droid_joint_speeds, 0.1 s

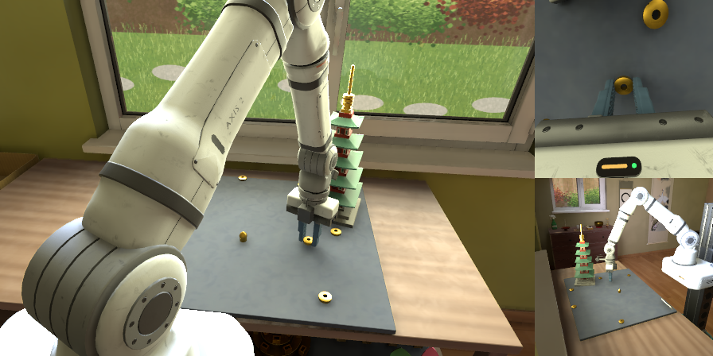R joints 25 47 110 0 23 0, 510 -214 35, 0 0 -100, -43 -90 0, 24. Torso joints 486. Base. Camera -159 -167 600, 86 7 -51, 10 -99 2

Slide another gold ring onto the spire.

[0.00, -0.45, 0.03, 0.00, 0.41, 0.00, 0.81, -0.001, 0.000, 0.000, 0.00]
